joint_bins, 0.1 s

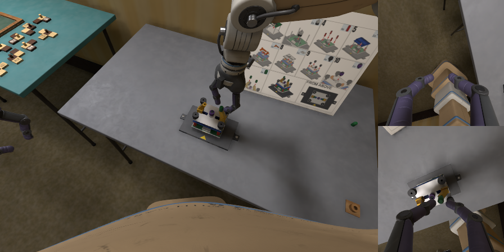R joints 105 10 -115 87 -67 15 -48, 414 -137 165, -1 1 -100, -82 -57 1, 19, tips 0 -18 146, 0 17 147. L joints 130 63 -130 124 -77 11 -81, 308 399 218, 0 0 -100, 68 -73 0, 29, tips 0 23 146, 0 -22 146. Torso joints 516. Base. Head -5 60. Camera 87 -4 618, 50 -4 -87, -8 -100 0

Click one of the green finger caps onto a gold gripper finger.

128 128 128 128 128 128 128 37 128 128 128 128 128 128 128 128 128 128 128 128 128 59 128 128 128 128 128 128 128 128 128 128 128 128
